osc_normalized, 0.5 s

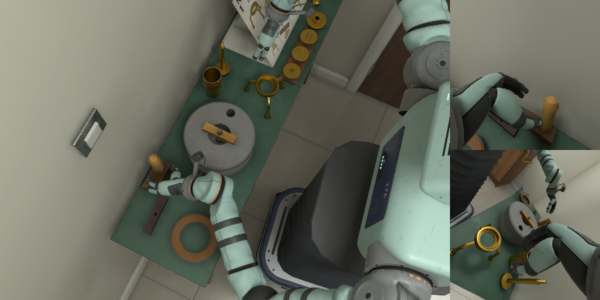R 408 -360 962, 13 -2 -99, 17 99 0, 32, tips 13 17 105, 18 62 106, 3 61 105. L 566 59 918, 52 -48 -71, -68 -73 0, 51, tips 12 -7 105, 18 -71 106, 4 -71 106. Camera 309 298 2119, 9 -28 -95, -95 -31 0

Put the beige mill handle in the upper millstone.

[0.000, 0.000, 0.000, 0.000, 0.000, 0.000, 0.19, 0.000, 0.000, 0.000, 0.000, 0.000, 0.000, 0.000, 0.000, 0.000, 0.126, -0.102, -0.172, 0.000, 0.000, 0.000, 0.18, 0.007, -0.090, -0.006, 0.000, 0.058, -0.006, 0.000, 0.052, -0.006]
